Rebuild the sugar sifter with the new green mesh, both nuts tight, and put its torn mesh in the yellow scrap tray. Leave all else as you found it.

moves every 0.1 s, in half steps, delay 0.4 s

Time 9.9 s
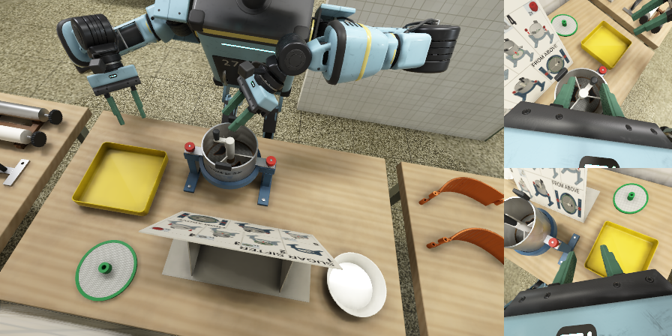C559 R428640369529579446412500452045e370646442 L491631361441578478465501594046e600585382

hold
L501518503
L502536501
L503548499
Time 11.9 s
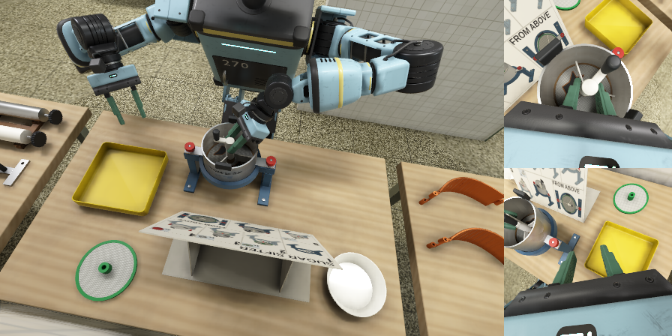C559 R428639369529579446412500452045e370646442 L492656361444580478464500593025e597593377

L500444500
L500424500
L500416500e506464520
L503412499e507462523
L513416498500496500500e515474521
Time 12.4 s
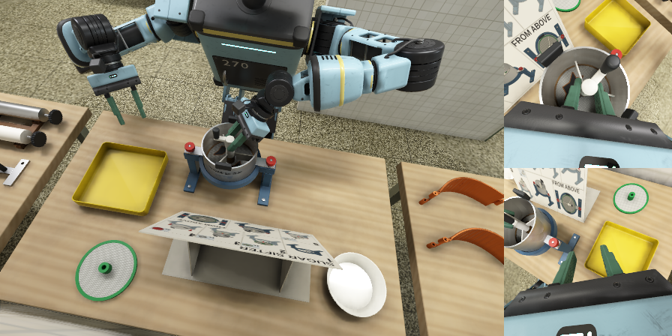C559 R428639369529579446412500452045e370646442 L492650361444580479464500593025e598591378

L546436486500486500500e541502518
L584456475499476502500e568520523
L610478467499470502500e586538528
L621494464500466500500
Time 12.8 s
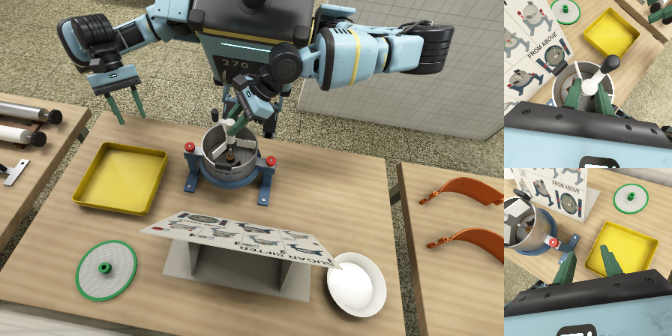C559 R428640369530579446412500452045e370646442 L493632361444580478463500593025e600584383

L626510463501464498500
L625516465501464498500e582550546
L623532466500464500500e573560545
L615548466500466500500e566556548
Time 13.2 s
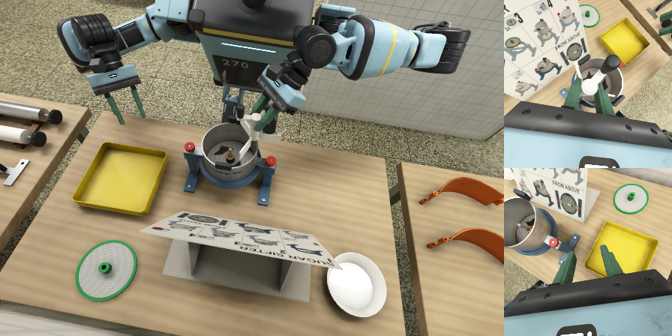C559 R428639369530579446412500452045e370646442 L515626355450579466444500583025e617590389

L601570471501470498500e557556545
L586588476501476498500e546552543
L560608483500484500500
L535618489498490499500
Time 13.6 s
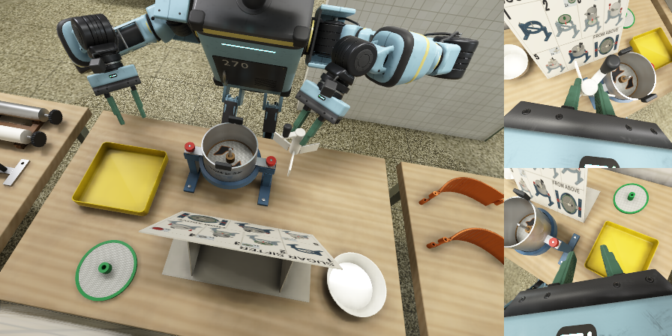C559 R428639369530579446412500452045e370646442 L541633347460580454424500565025e633602400

L518624494
L506624499500498500500e502534497
L499612502
L499594502
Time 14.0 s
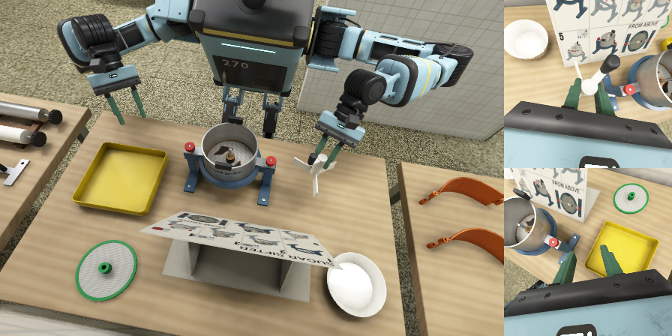C559 R428639369529579446412500452045e370646442 L555655344467580449416500555025e641613407

L500568500
L500542500
L500522500
L500512500500500500521
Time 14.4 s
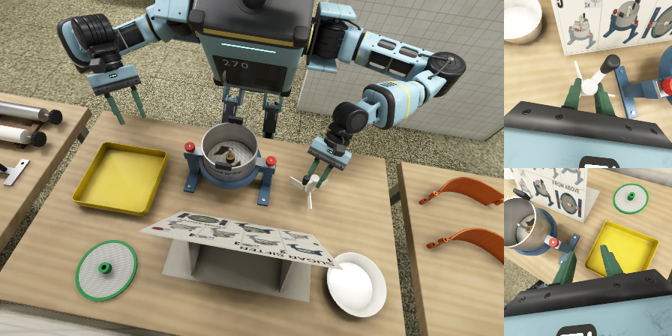C559 R428639369529579446412500452045e370646442 L555679343468580449416500554025e641621405

hold
hold
hold
hold
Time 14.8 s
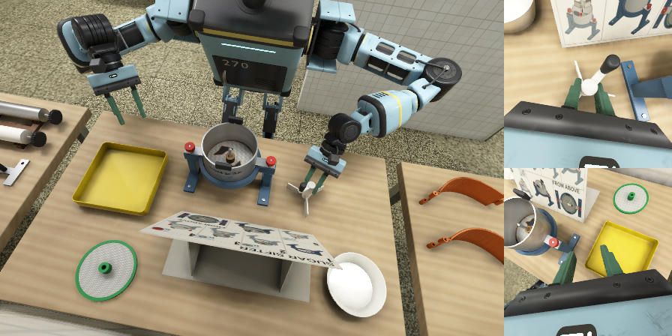C559 R428639369529579446412500452045e370646442 L555685343468580449416500554027e640623404

hold
R512508500512514491497 L500474500
R526516500529530480500 L499450502501502498500
R542520498541548471500e526494443 L493438503499518490500e499470502
R550526498551562471500e524480442 L484438507495538481500
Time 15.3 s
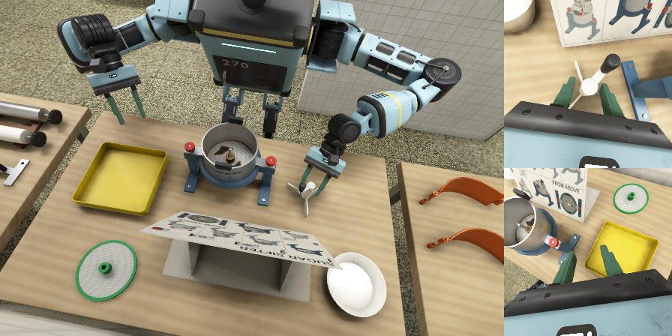C559 R428639369529579446412500452045e370646442 L555686343468580449416500554046e640623404

R550528498554570474500e519464446 L475448510491562469500
R550528498552574481500e520456449 L470464514490580459497
R550528498551578487500e523454448 L467474515487590457500
R553528498547582492500e533450443 L464478516486594458500
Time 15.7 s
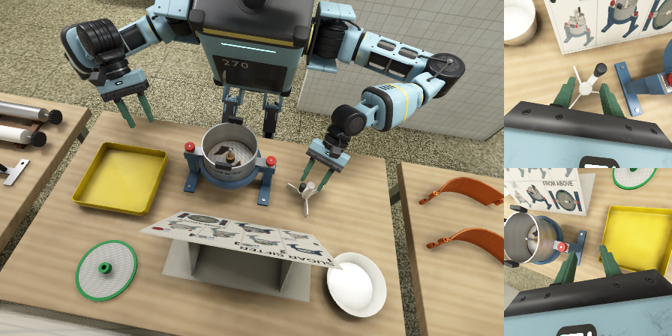C559 R436644369529587460404527487042e375644431 L554673344467581453424507565046e640617404

R554530496544586501500e535448444 L464484516487596461500
R553526495538586507500e542444444 L465484514485598463500
R550526496531586510500e547446447 L467486515486600465500
R547526496525584516500e548446452 L468486518488600467500
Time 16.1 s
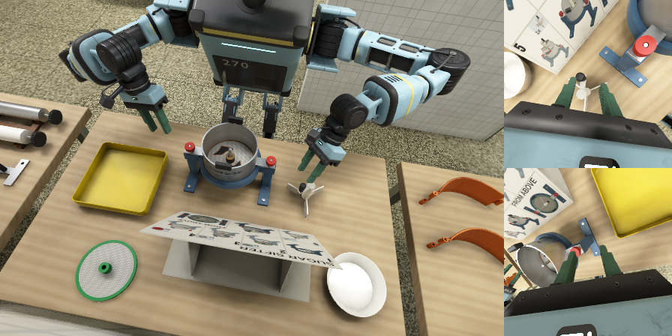C559 R447650368522596481420529552042e380635420 L547667347467588467484529594043e634611398

R537520497517568515500e546460460 L469488516488600469500
R525512497510548511500e531462477 L468488513487602471500
R513508498505526508500e520472487 L468490513488602474500
R507502500501510503500 L467490515491602476500
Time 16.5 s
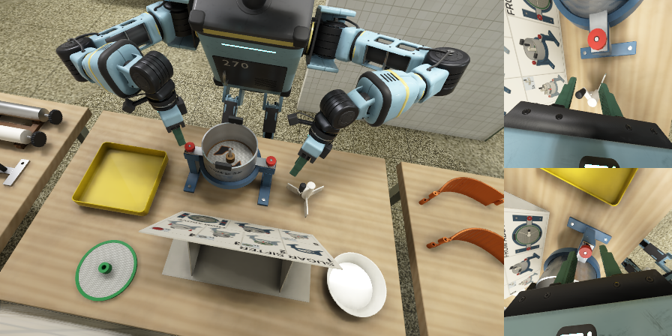C559 R458656367507600496467506594042e391622408 L540664351472594482559532574043e626605390

R502502501500504500500 L470492514493602477500
R500500500 L471490513493602477500
L471490513495602478500e448488474
L471492513497598482500e445486478
